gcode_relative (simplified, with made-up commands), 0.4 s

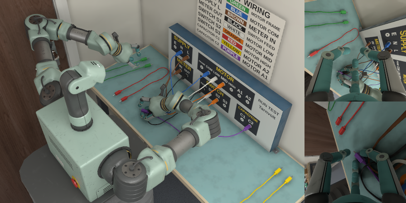R 419 235 21, -26 72 -64, 21 -61 -77, 28, tips 0 -22 146, 18 11 146, -20 12 146. L 486 367 199, 65 6 -76, 76 7 65, 30, tips 0 23 147, 20 -11 146, -20 -11 147. Base. Camera -261 -752 1411, 40 54 -75, 78 -62 -3

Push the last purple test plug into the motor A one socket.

T1 G91 G1 X0.6 Y-1.4 Z-0.7 A-0.1 B0.0 C0.7 S30.1
T1 M100 (index) 1.8 0.4 -0.4
T2 G91 G1 X0.0 Y0.0 Z0.0 A0.0 B0.0 C0.0 S29.6
